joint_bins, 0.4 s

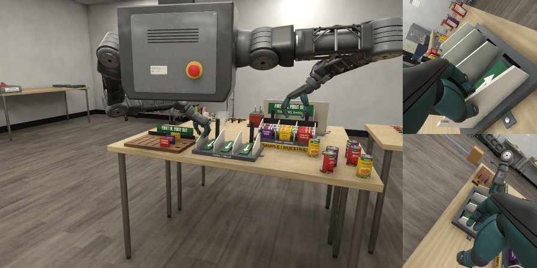R joints 50 98 -63 113 -53 64 102, 373 -398 237, 0 0 -100, 14 99 0, 49, tips 15 15 124, 21 79 126, 4 79 125, -13 79 122. L joints 41 29 -55 84 77 -56 -76, 558 47 77, 35 -11 -93, 20 98 -4, 6, tips 16 -36 124, 24 -57 125, 6 -58 125, -10 -42 58. Torso joints 397. Base. Camera -834 -244 431, 95 21 -24, 21 -98 0

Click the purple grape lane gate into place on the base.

128 128 128 128 128 128 128 129 128 128 128 128 128 128 128 128 128 128 128 128 128 128 128 128 128 128 128 45 127 132 128 127 123 128 128 124 128 128 129 131 128 128 128 128
